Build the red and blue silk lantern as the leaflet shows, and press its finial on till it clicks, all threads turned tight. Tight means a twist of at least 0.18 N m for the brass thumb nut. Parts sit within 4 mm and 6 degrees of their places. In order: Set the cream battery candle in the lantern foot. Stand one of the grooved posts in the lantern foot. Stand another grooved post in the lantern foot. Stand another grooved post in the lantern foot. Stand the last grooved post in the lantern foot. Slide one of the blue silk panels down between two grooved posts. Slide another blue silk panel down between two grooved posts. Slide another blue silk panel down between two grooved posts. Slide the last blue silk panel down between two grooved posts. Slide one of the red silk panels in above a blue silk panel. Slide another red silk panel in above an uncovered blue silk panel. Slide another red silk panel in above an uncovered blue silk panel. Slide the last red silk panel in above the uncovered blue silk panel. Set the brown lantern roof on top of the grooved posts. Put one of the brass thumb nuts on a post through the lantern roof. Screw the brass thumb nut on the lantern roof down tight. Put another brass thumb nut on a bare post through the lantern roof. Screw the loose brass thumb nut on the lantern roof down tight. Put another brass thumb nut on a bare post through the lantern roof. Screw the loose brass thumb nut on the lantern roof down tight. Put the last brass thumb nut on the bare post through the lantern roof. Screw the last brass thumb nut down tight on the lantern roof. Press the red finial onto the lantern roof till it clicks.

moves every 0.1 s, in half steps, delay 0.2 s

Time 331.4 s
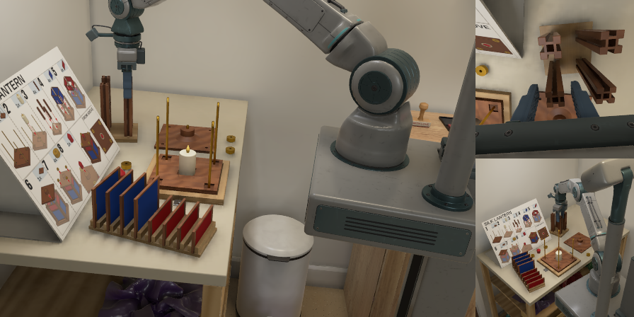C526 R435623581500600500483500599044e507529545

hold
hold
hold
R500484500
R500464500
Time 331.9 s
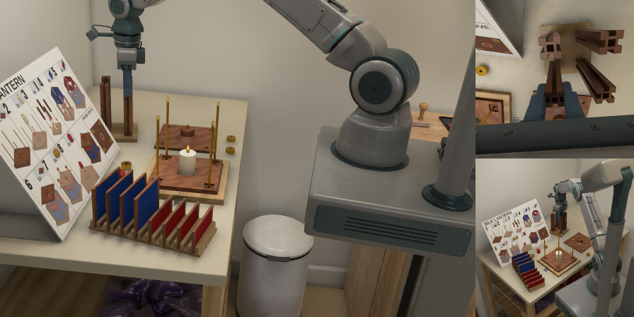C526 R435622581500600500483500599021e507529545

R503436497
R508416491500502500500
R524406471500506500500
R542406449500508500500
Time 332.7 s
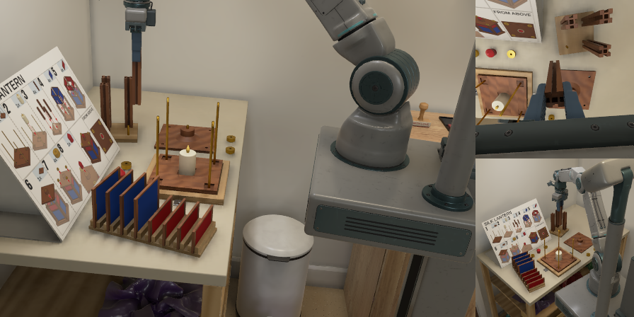C526 R444593570499600500490499599021e519509536

R565426421499512499500
R563434422499514499500
R557458430500512500500
R549484441500510500500
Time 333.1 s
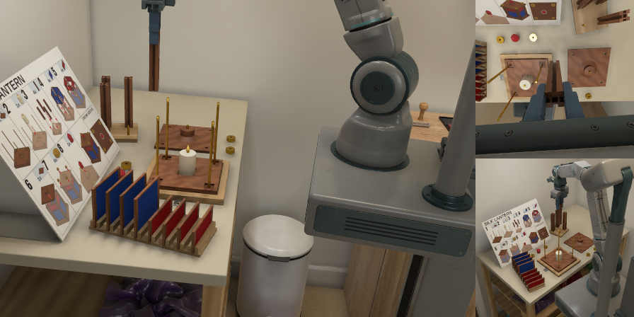C526 R456580556499600500497500600021e534494524

R528510466
R509524487499502499500
R499520499
R500508500
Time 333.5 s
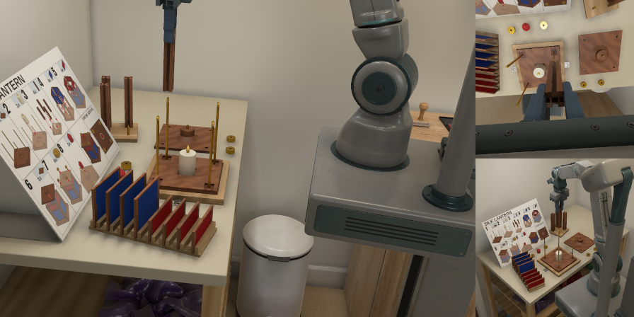C526 R467576544499600500505500600021e545487516

hold
hold
hold
R500502500
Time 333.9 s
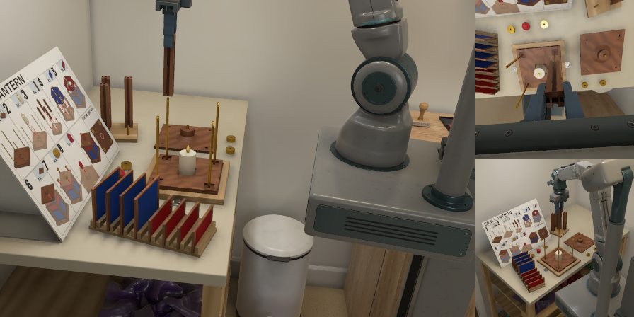C526 R467577544499600500505500600021e545487516

R500506500
R500510500
R500510500
R500510500
R500510500
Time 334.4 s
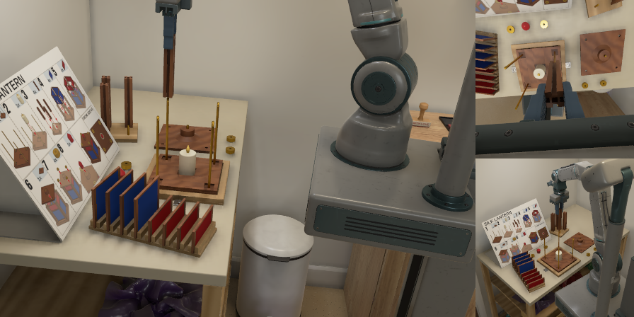C526 R467579544500600500505500600021e544488516

R500512500
R500512500
R501512501
R501510501
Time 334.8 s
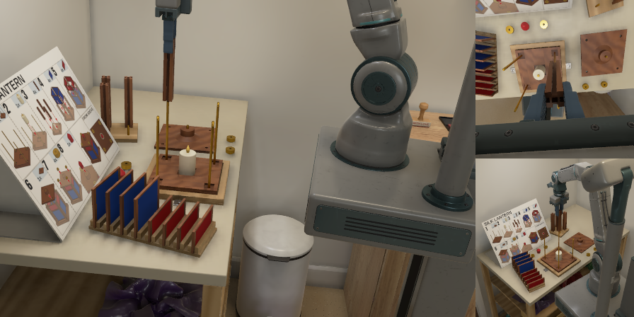C526 R467581544499600500505500600021e543488517

R500508500
hold
hold
hold
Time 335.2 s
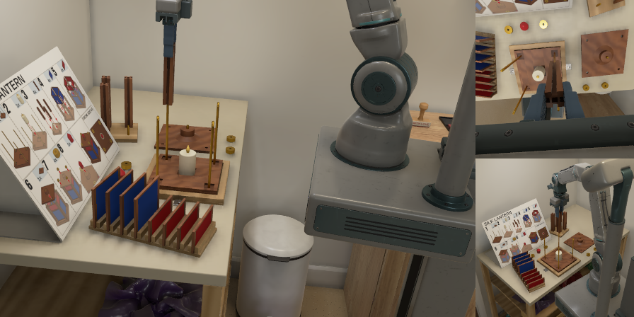C526 R467583544499600500505500600021e543488517

R500516500
R500538500
R500562500
R501580501
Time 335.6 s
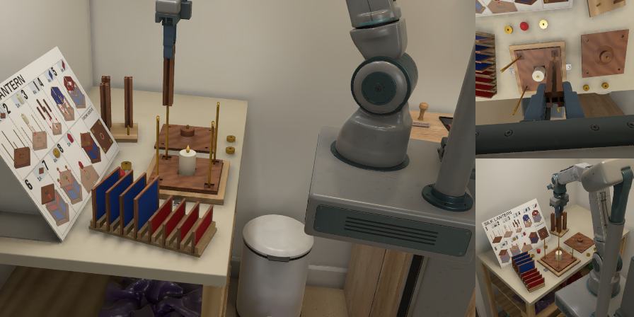C526 R467584544499600500505500600021e542489517

R500590500
R500594500
R500592500
R500584500
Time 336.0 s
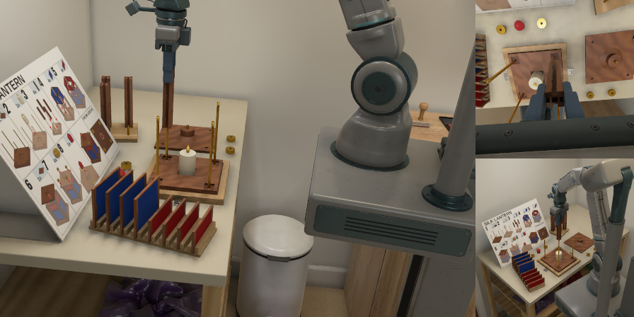C526 R467601544499600500505500600021e536492520

R500564500
R500540500
R501518499
R501506499
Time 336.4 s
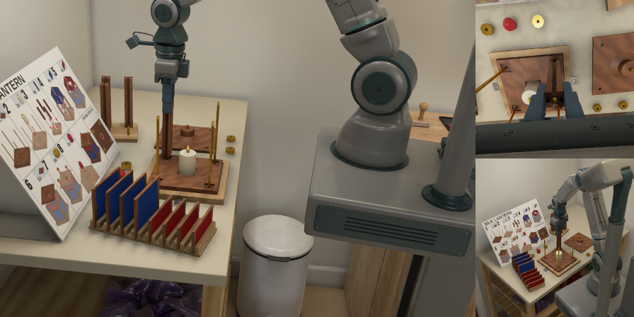C526 R466618544500600500505500600021e527498524

hold
hold
R501502501500500500515
hold
hold
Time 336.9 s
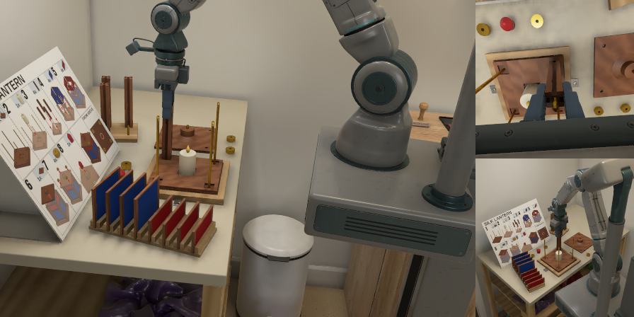C526 R466620544499600500505500600021e526499524

hold
hold
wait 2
R500484497
R499464499
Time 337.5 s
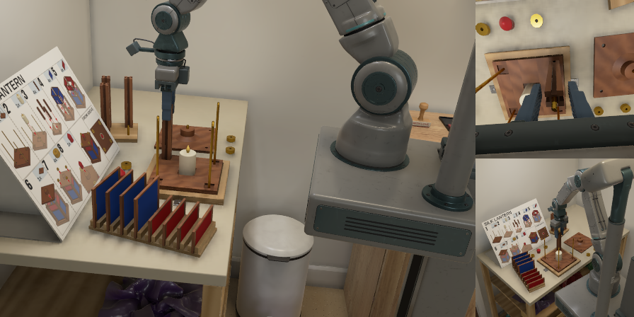C526 R467621544499600500505500600036e526499524

R500436500
R495420506
R470426524500496500500
R442448545499492499503
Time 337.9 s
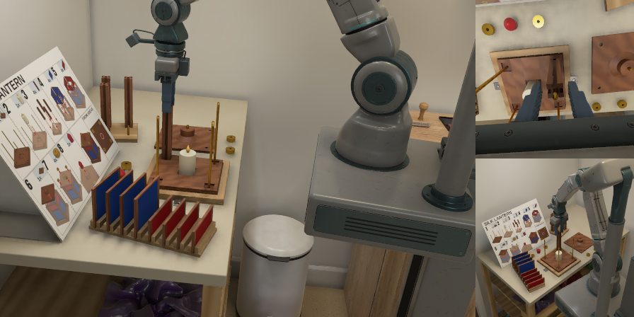C526 R467616544499600500505500600036e530496523

R419476564499490499500
R408496573500488500500
R404506575500486500500
R404508575500486500500
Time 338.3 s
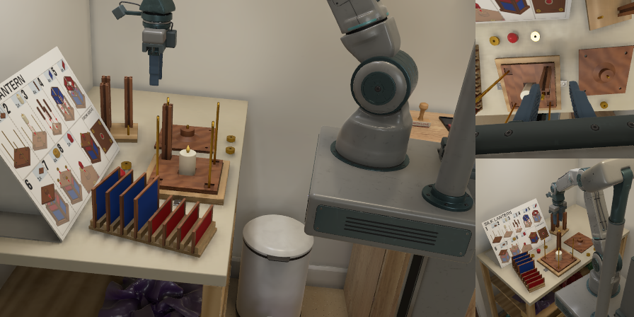C526 R456602552500600499500501600039e527499526

R404512575501488501500
R407514572501488501503
R418524563501488501500
R434532551501490501500
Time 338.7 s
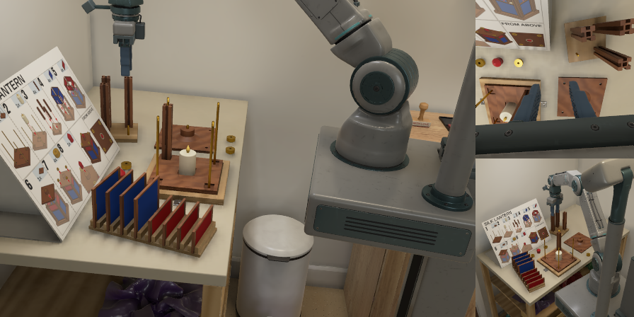C526 R435603567500600499490501600039e512516536

R460534531
R481528515501498501500
R493514505
R497506500
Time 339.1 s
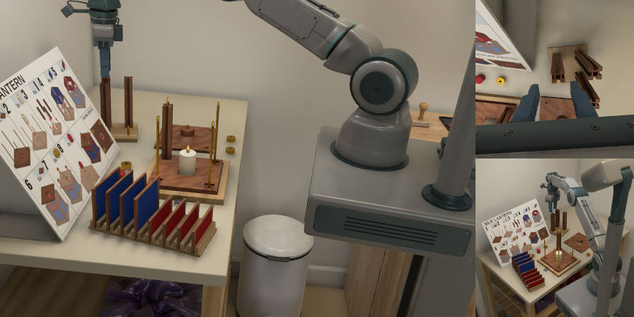C526 R421609578500600499484501599042e501539542

hold
hold
R499510501
R499526501
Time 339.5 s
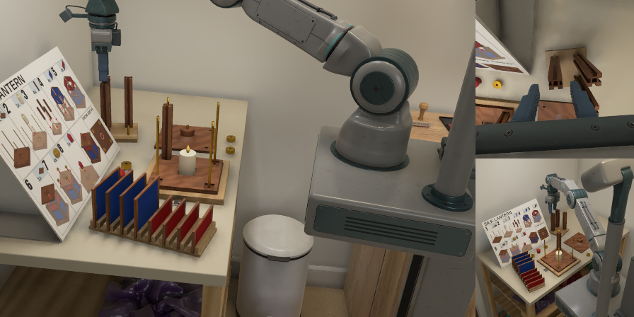C526 R420611579500600500483500599042e500541542

R500540500
R500546500
R500540500
R500530500
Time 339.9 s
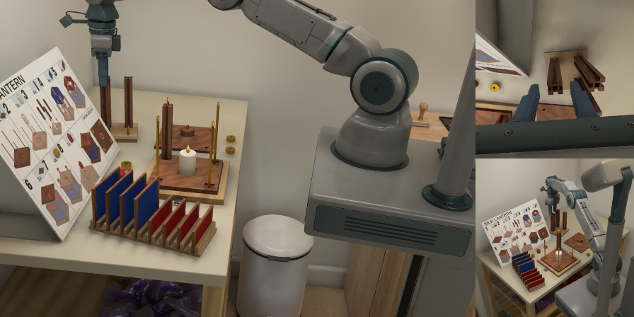C526 R420616579500600500483500599042e499543543

R500514500
hold
R500500500
R500500500500500500460
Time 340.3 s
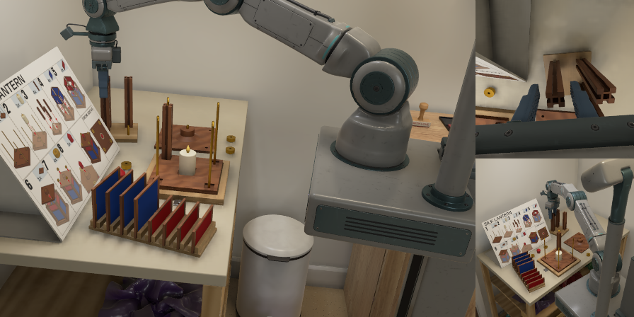C526 R420623579500600500483500599042e498545543

R500500500500500500460
R500500500500500500471
hold
hold
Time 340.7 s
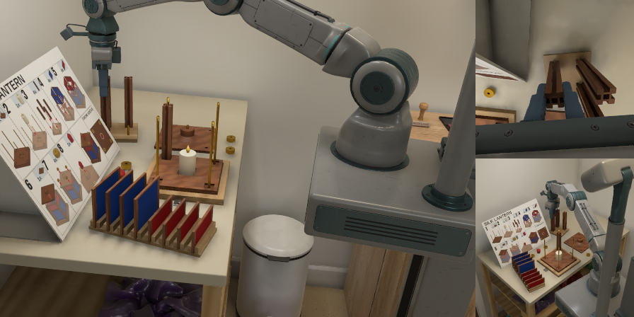C526 R420623579500600500483500599021e498545543

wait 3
R500484500
R501462499
R504434496
R508418488
R525412464500504500500
R543418436500506500500
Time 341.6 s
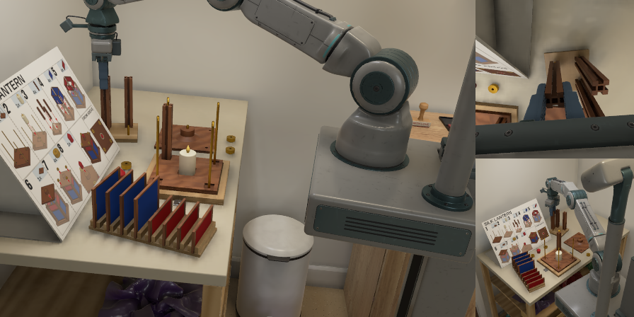C526 R420615578500600500483500599021e500541543

R555426417500508500500
R560438411499508499500
R561446410499510499500
R563446408499510499500
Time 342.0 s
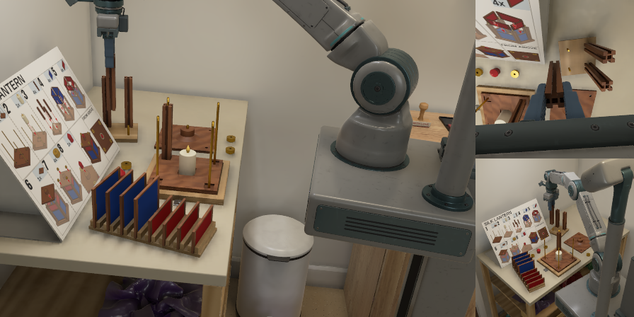C526 R428598567499600500487500599021e509520535

R563446405499508499500
R563448405499508499500
R561448407500510500500
R561446407500510500500
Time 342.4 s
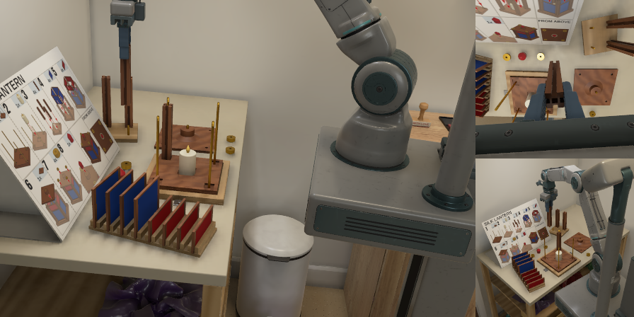C526 R442587547499600500494500600021e523501523

R563450405499508499500
R561458407500508497500
R553478419500508497500
R544502435499506499500
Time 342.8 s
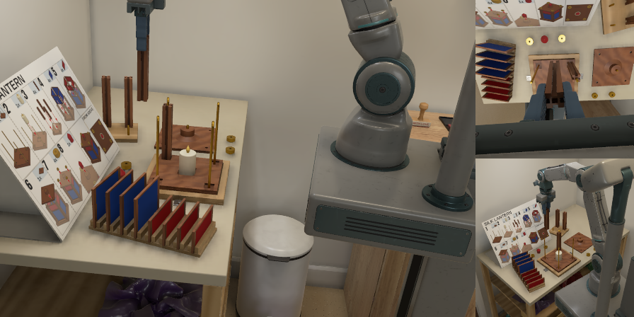C526 R456576527499600500500500600021e538490513

R524522462
R508528486
R500520497
hold
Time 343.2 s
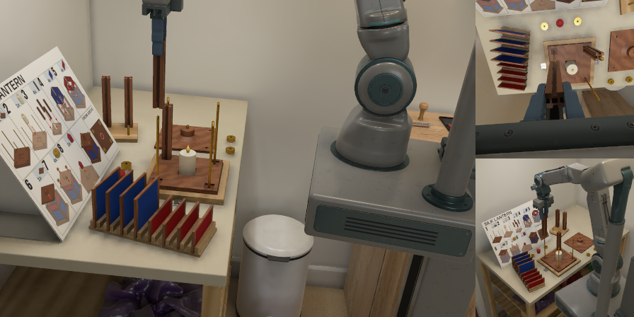C526 R465574514500600500505500600021e547485507

hold
hold
hold
R499500504501502501500
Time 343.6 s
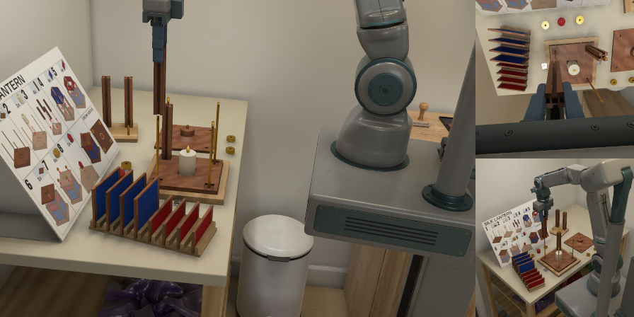C526 R465577513500600500505500600021e546486507

R497500506
R497502503
R499506501
R500508500
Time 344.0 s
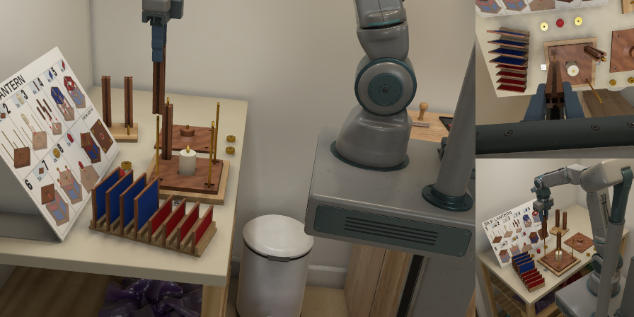C526 R465577514500600500505500600021e546486507

R500510500
R500512500
R501512501
R501512501
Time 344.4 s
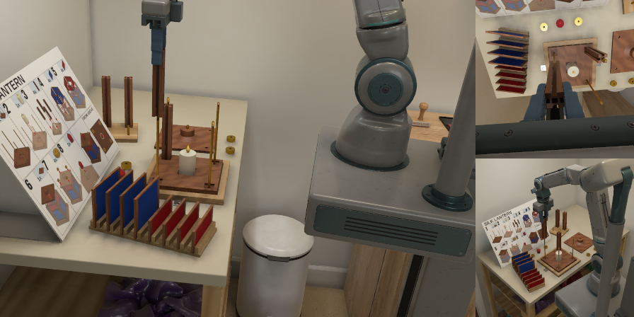C526 R465579514500600500505500600021e546486507

R501512501
R500512500
R500510500
R500500500
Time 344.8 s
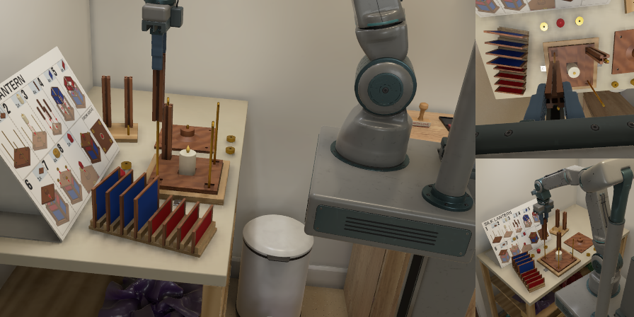C526 R465582514500600500505500600021e545486508

hold
hold
hold
hold
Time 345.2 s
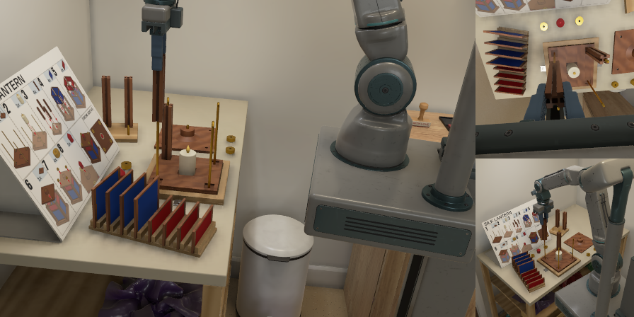C526 R465582514500600500505500600021e545486508

hold
R499500501
hold
R496500502
R497500500
R500500497
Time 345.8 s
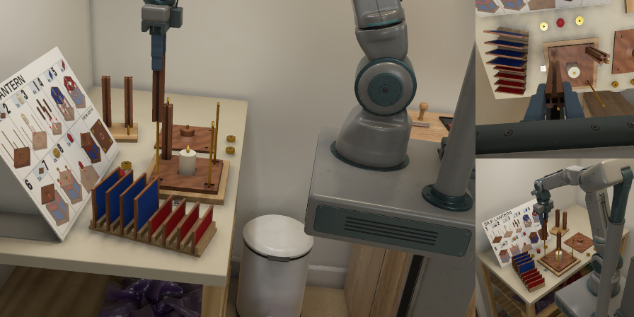C526 R465582514500600500505500600021e544486508

R503500497
R504500498
R504500501
R503500506
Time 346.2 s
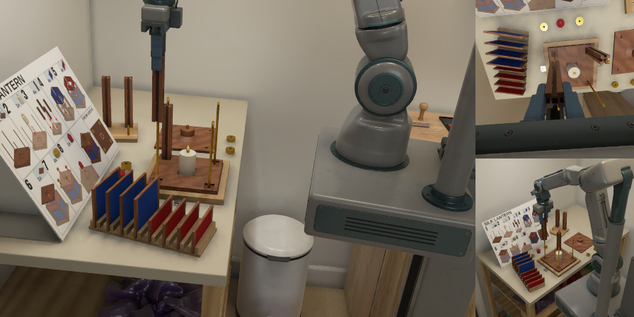C526 R465582513500600500505500600021e544486507

R500500506
R499500504
R496500502
R496502502
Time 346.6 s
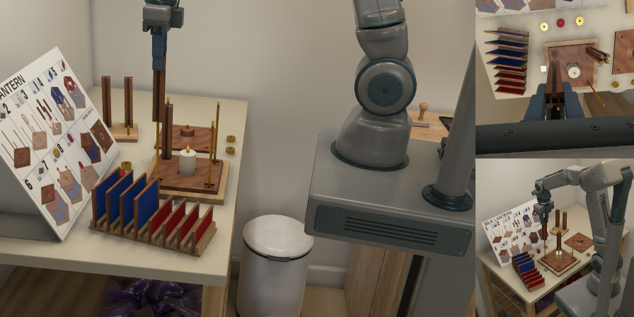C526 R465582514499600499505501600021e545486508

R499506499
R501508499
R503506500
hold
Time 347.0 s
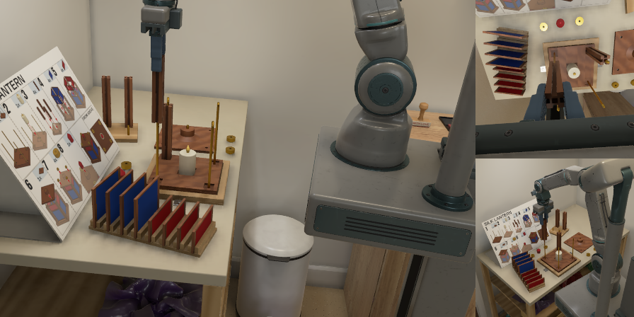C526 R464583514500600500506500600021e544487508

hold
R500516500
R500538500
R500564500
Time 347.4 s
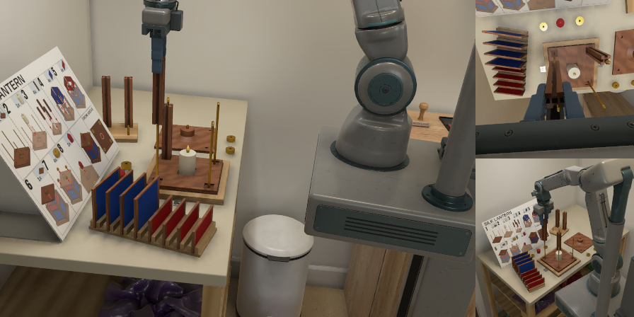C526 R465583514500600500505500600021e544487508

R500580500
R500590500
R500592500
R501590501
